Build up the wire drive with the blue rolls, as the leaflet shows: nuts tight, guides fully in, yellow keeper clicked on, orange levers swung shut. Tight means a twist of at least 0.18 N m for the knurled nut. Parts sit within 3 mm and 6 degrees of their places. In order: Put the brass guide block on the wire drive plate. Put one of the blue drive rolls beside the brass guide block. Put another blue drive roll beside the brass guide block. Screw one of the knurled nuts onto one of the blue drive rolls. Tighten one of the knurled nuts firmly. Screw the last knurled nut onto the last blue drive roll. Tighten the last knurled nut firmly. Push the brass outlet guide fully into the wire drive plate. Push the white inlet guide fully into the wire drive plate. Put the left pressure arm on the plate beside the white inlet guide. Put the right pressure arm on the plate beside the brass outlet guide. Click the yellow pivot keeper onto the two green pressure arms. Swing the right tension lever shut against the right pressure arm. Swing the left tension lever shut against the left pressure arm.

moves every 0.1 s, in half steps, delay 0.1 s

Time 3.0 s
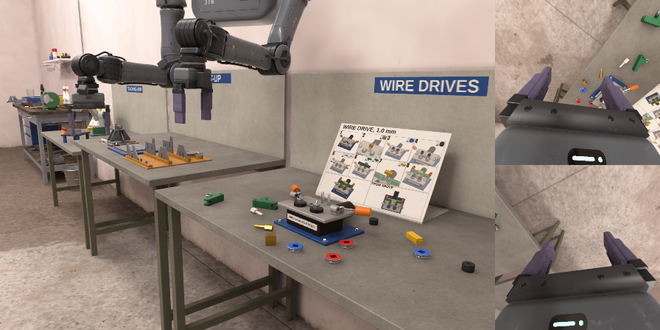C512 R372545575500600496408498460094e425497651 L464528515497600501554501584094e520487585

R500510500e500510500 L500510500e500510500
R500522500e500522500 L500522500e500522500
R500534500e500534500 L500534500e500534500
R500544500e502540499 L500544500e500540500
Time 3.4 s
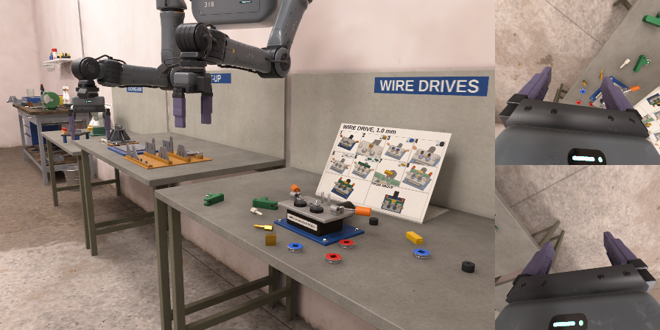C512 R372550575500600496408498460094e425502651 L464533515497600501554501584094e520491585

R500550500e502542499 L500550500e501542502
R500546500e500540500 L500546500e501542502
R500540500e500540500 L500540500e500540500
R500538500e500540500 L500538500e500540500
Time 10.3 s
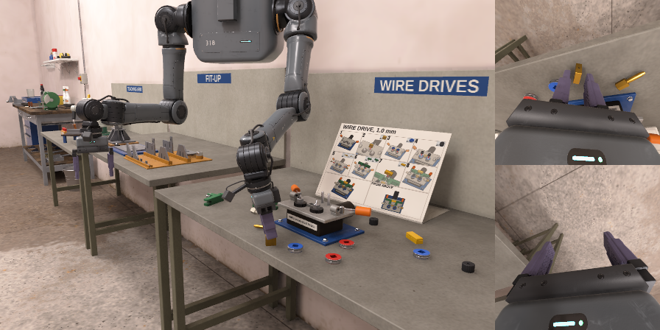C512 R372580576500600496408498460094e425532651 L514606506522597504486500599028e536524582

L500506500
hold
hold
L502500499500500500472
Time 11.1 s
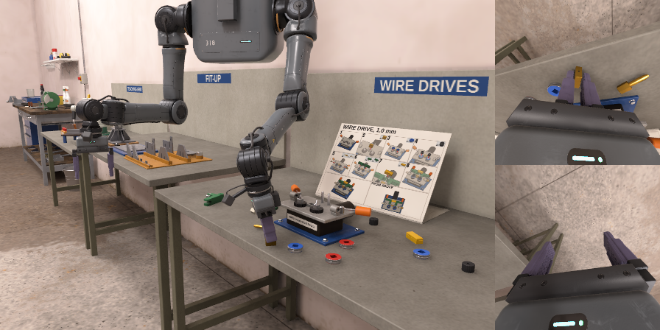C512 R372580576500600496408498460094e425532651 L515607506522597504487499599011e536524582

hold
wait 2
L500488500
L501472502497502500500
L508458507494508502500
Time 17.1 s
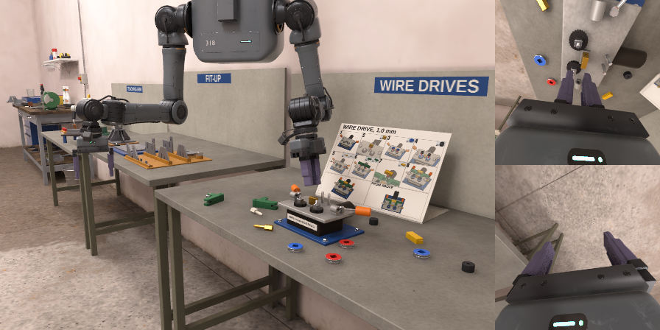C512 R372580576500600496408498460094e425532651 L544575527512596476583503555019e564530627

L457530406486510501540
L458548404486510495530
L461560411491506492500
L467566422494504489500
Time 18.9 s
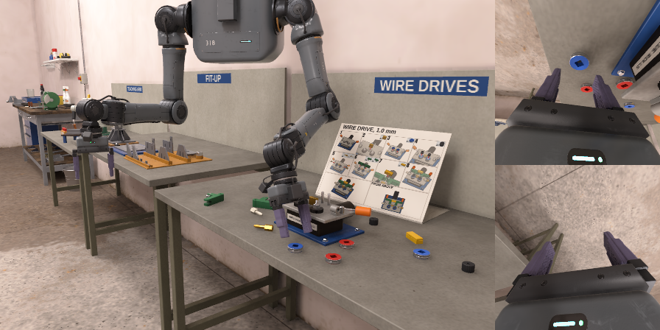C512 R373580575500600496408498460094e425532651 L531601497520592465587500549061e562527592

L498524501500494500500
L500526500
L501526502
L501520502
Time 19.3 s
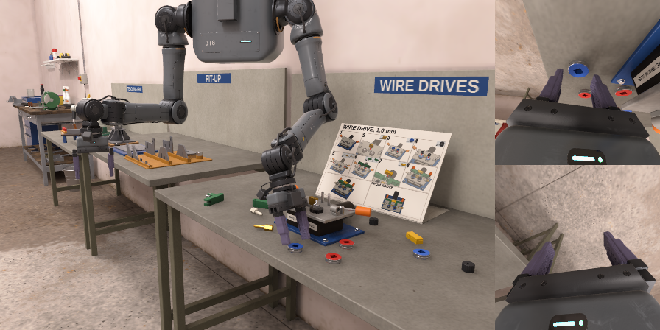C512 R372580575500600496408498460094e425532651 L531606497521592466585500552053e560527591

L500512500
L499506498
hold
hold
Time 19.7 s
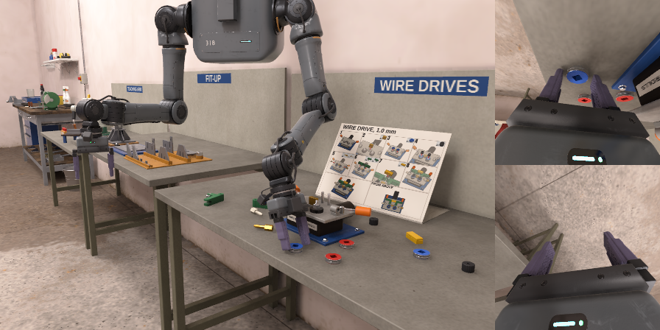C512 R372580576500600496408498460094e425532651 L531609497521592466585500552053e559527591

L500500500500500500460
L500500500500500500460
L500500500500500500460
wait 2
L500500500500500500460
L500500500500500500490
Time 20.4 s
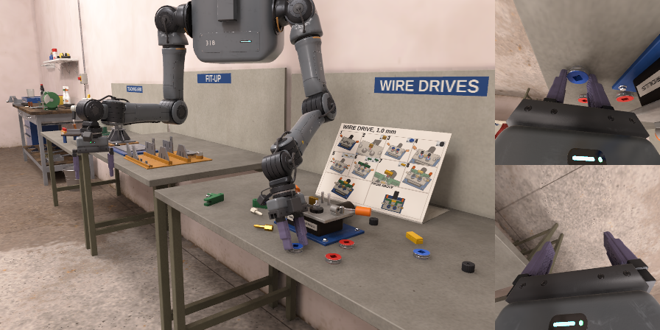C512 R372580575500600496408498460094e425532651 L531609497521592466585500552039e559527591

L500500500500500500490
L500500500500500500490
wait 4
L500486500
L501472502500502500500
L507452509500508500500
L513436520501514502500e545502538
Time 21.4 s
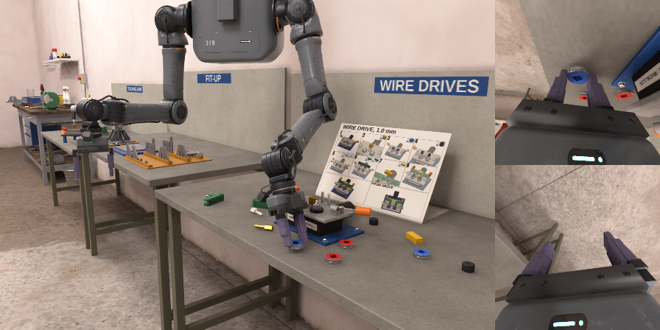C512 R372580575500600496408498460094e425532651 L531604497520592465586500551039e562527594

R501500502 L524426537500524503500e554502562
L534424550500534503500e545504587
L543430565501542502500e532504602
L545440571500546500500e511506608
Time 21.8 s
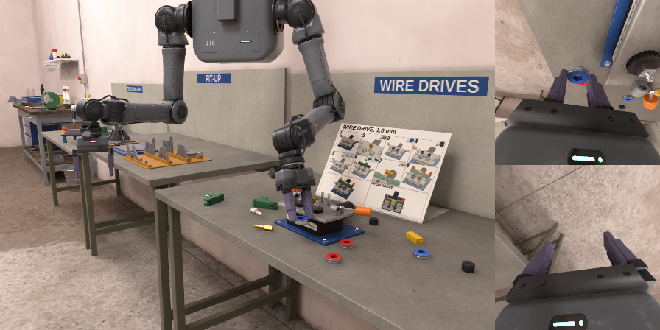C512 R373580576500600496408498460094e425532651 L537588507511592462595502531039e572528611

L546460568499546498500e495504601
L542480561500540497500e487500581
L530500542500528497500e495496552
L517514525499516498500e505496526
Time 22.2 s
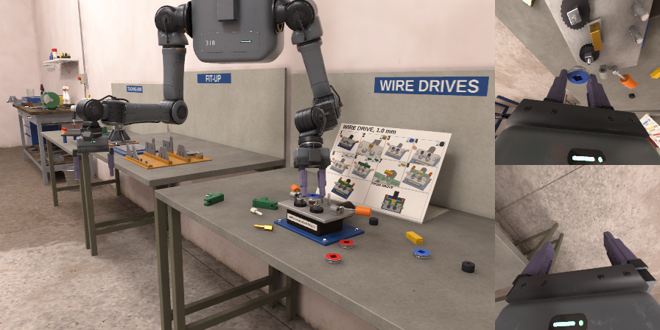C512 R372580576500600496408498460094e425532651 L546580521499592460600501500039e571528628

L506516511500506500500e510496510
L502514503e508496501
L500510500e506498498
L500506500e504500499
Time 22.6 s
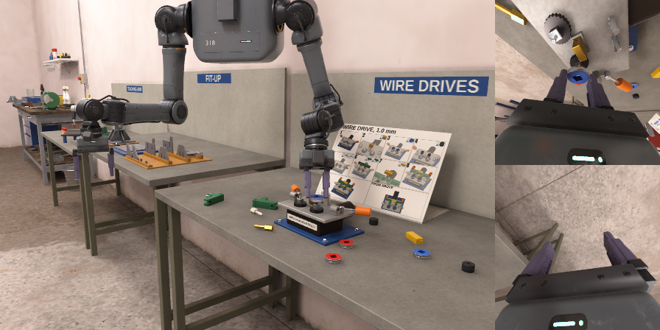C512 R372580576500600496408498460094e425532651 L548584523498592460600500495039e573527630

L500502500e502500499
hold
hold
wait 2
L500502500
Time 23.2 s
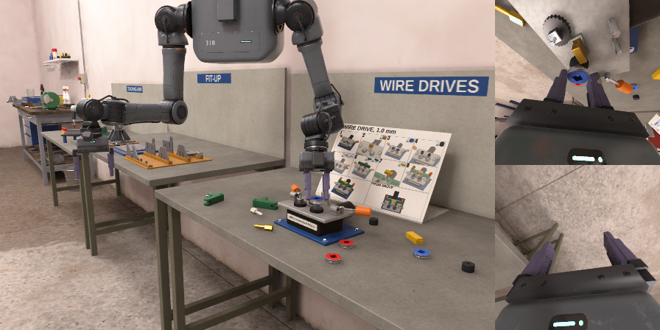C512 R372580576500600496408498460094e425532651 L548585523498592460600500496039e573527629

L500504500500502500500
L500506500
L499508498
L500510500
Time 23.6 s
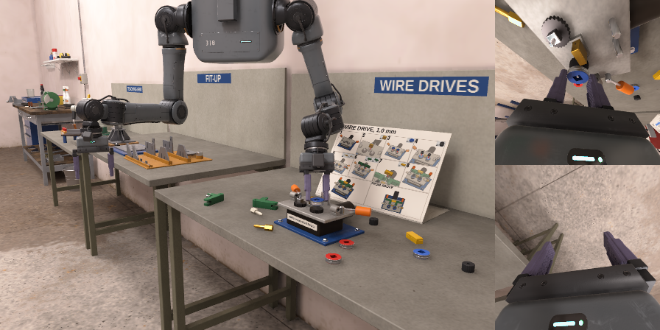C512 R372580576500600496408498460094e425532651 L547586523497592460600500495039e574527629

L500508500
L500510500
L500510500
L500508500
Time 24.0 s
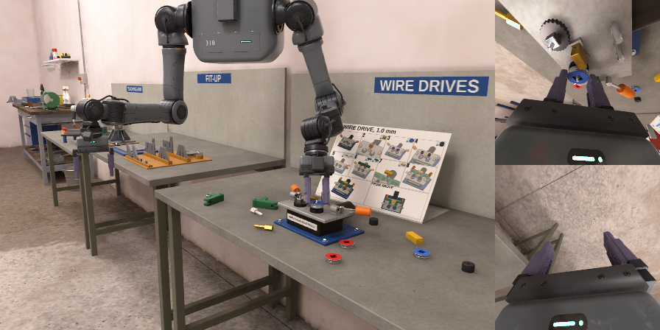C512 R372580576500600496408498460094e425532651 L547588523498592460600500495039e575527629

L500508500
hold
hold
L500504500500502500514
L500504500500502500508
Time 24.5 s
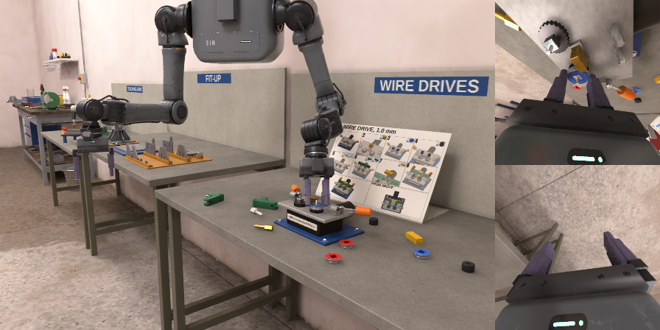C512 R372580576500600496408498460094e425532651 L547589523498592460600500495039e575526629

L500504500500500500500
hold
hold
hold
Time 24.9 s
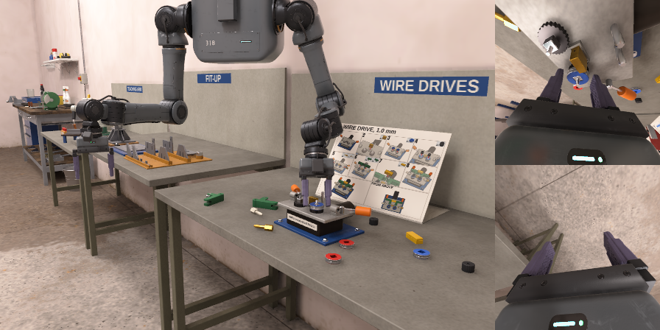C512 R372580576500600496408498460094e425532651 L547589523498592460600500494047e576526629

L500496500
L500486500
L502472499
L509458493502498499500
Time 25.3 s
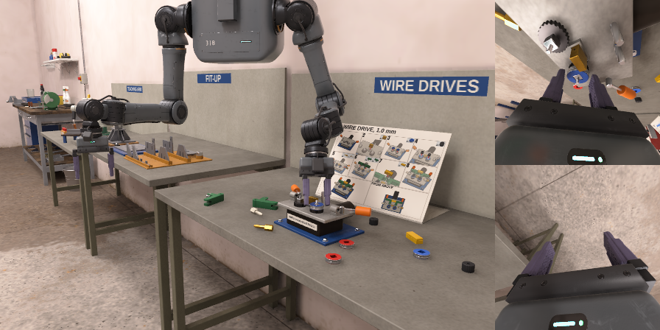C512 R373580576500600496408498460094e425532651 L548587523497592460600500494047e574527629

L522450486500496497515
L546462471499494496500
L574482458501490494500
L593500443501486494500
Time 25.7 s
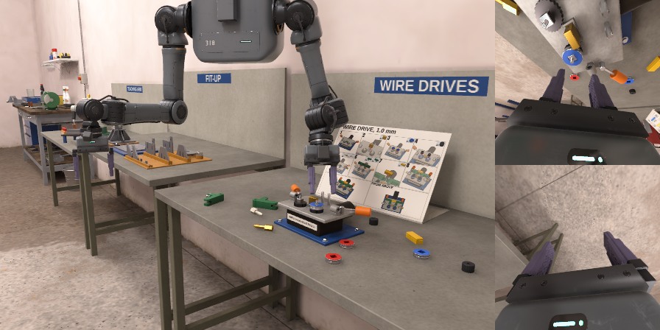C512 R372580576500600496408498460094e425532651 L555579518501592460600498498059e569529625

L602514438501484494500
L604522439499484493500
L602528438498486494500
L600534440499488498500
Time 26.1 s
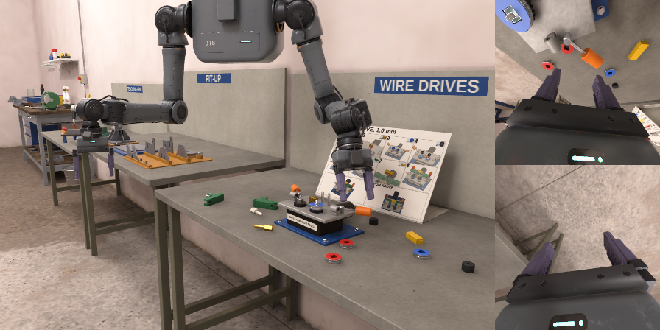C512 R372580576500600496408498460094e425532651 L577582505510591461599493510062e576527612

L597538442498490501500
L593544443497490505500
L588546447498492507500
L572542456499494506500
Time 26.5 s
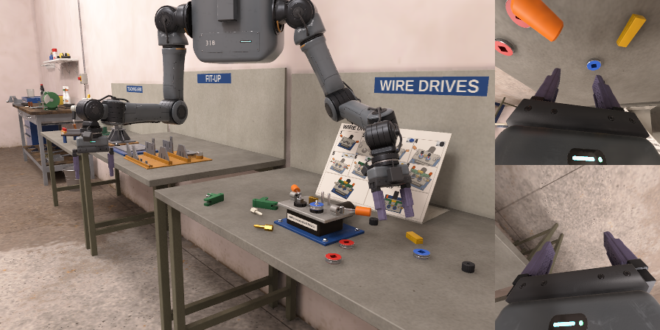C512 R373580576500600496408498460094e425532651 L598592492510591460598496518062e581522596

L551536468499496506500
L528530483
L511520494
L502512499500500500500
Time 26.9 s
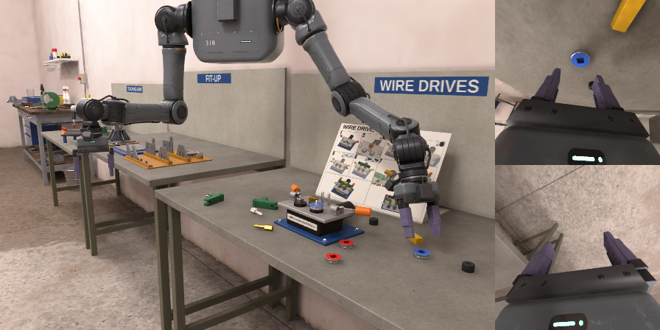C512 R373580575500600496408498460094e425532651 L608599485508592461598500520062e583518587

L500506500
hold
L500502500
hold
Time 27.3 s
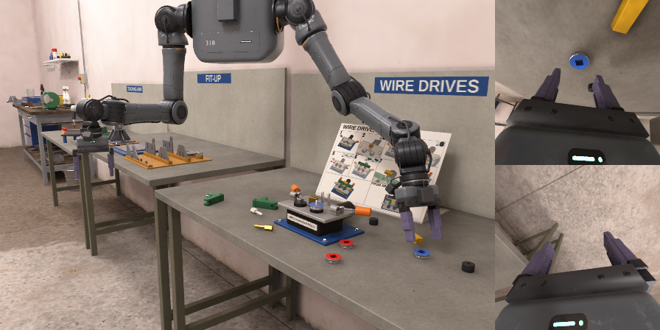C512 R372580576500600496408498460094e425532651 L608600485508592461598500520062e583517587

hold
hold
L501506502500500500492
L500512503
L498520504
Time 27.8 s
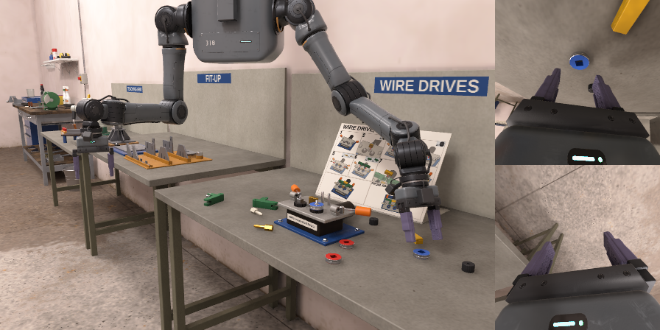C512 R372580576500600496408498460094e425532651 L608601485508592461598500520062e582517586

L498526504
L500528503
L500524500
L500518500
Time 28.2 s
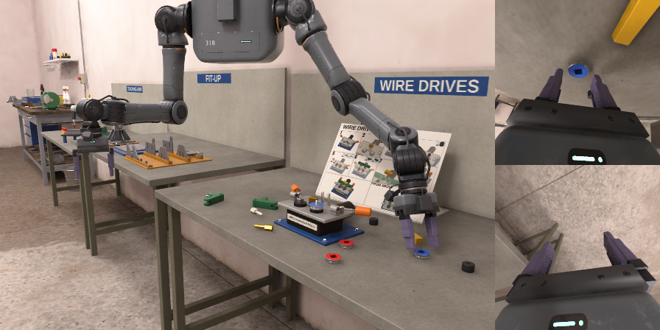C512 R372580576500600496408498460094e425532651 L608606486508592461598500520054e581517584

L500512500
L500506500
hold
hold
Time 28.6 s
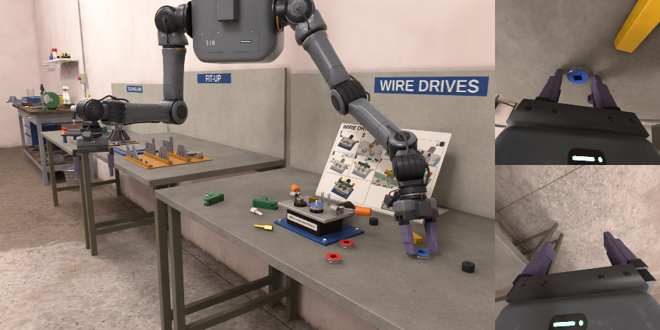C512 R372580576500600496408498460094e425532651 L608609486508592461598500520054e581517583

L500500500500500500460
L500500500500500500460
L500500500500500500460
hold
L500500500500500500460
L500500500500500500460
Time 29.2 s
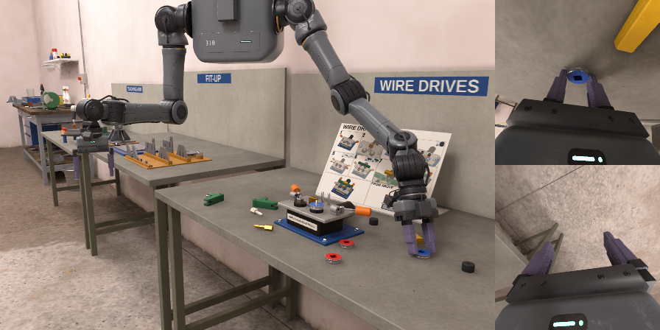C512 R372580576500600496408498460094e425532651 L608609486508592461598500520039e581517583

hold
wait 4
L500486500
L498470501
L494448505500504500500
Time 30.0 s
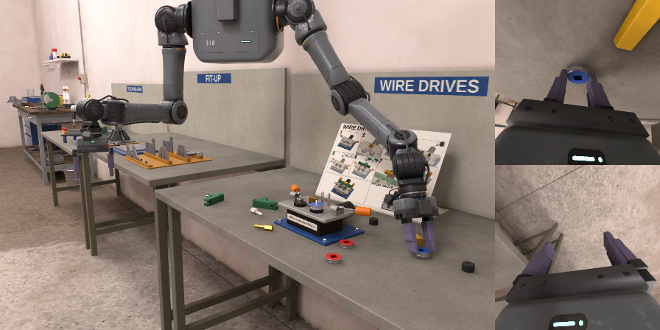C512 R372580576500600496408498460094e425532651 L608605486508591460598500520039e582517585

L483432514500510497500
L464428528503520490500
L442432543503530485500
L425438553504540482500
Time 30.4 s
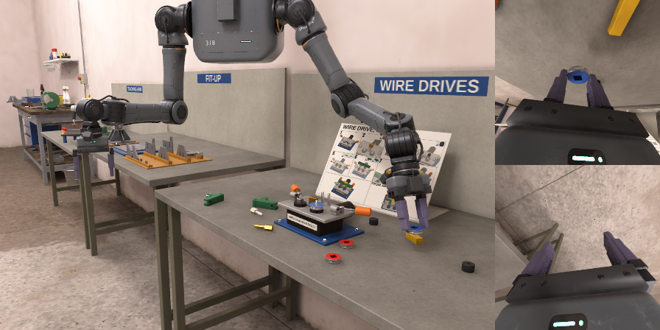C512 R373580576500600496408498460094e425532651 L600590492509591460600493505039e584521599

L416444561504546479500
L411452565506548478500
L406460565507550479500e511498547
L404470565508552484500
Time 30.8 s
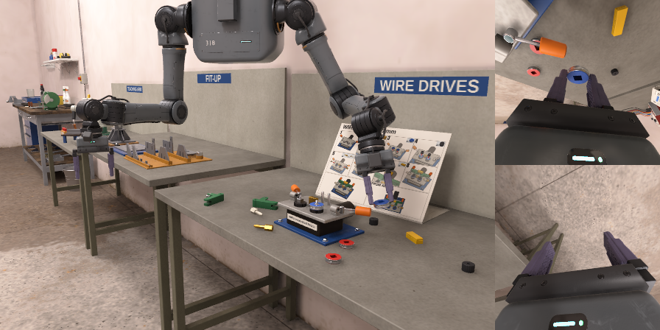C512 R372580576500600496408498460094e425532651 L581579506510591460593477470039e586522613

L406480565509556488500
L406492565508558497500
L405500564509558505500
L410508560511558511500
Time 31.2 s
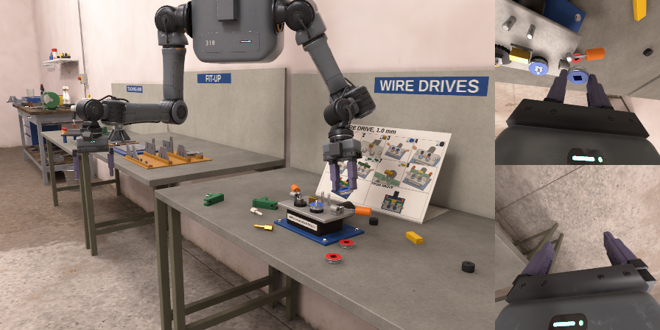C512 R372580576500600496408498460094e425532651 L560576521497593464571476433039e586522619

L415512556514556517500e529484485
L421516554514554522500e558464470
L431520551514550525500e562458462
L442520543513542523500e546466464
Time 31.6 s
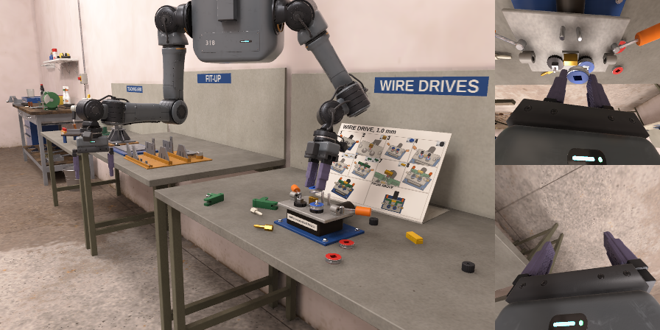C512 R373580576500600496408498460094e425532651 L543580533471594479540492409039e595516614

L457518533511532517500e527476469
L476516518506518511500e511488481
L491516507504508505500
L497512502
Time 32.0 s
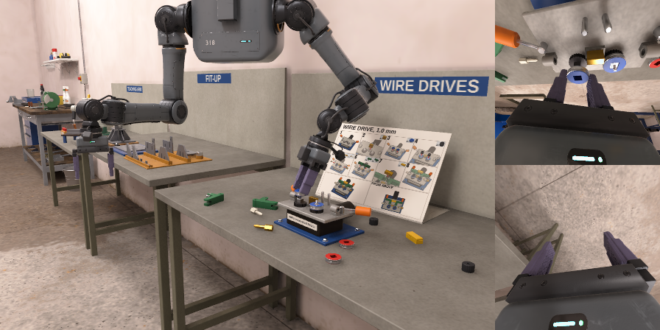C512 R373580576500600496408498460094e425532651 L537584538461592490526500403039e598514610

hold
L500502500
hold
hold
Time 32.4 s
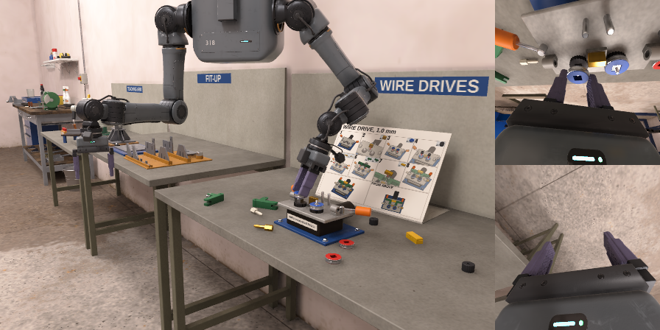C512 R372580576500600496408498460094e425532651 L537584538461592490526500403039e598514610

hold
L500502500
L500504500
L500506500498502501500
L500508500
L502510499500500500500
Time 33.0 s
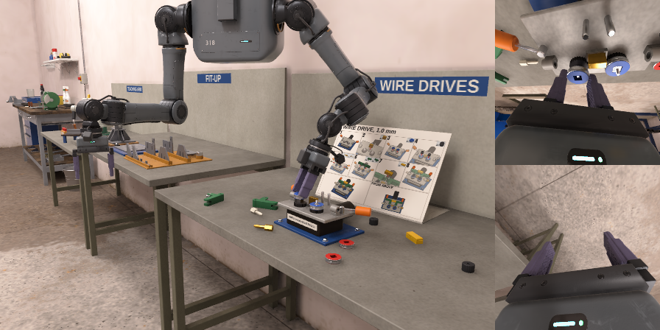C512 R372580576500600496408498460094e425532651 L537586538461591490525500403039e598514610

L500508500
L500508500
L500510500
L502508499
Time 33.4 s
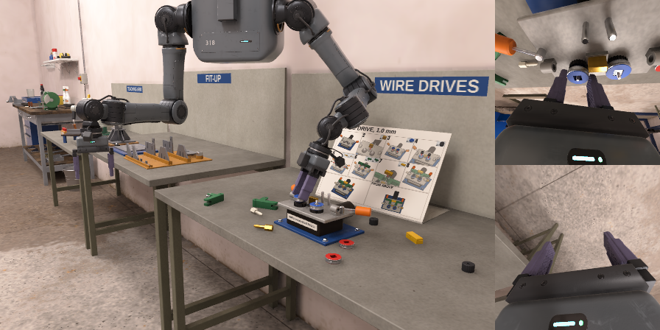C512 R372580576500600496408498460094e425532651 L537588538461591490525500403039e597515610

L502506499
L500504500
hold
hold
L500504500500500500514
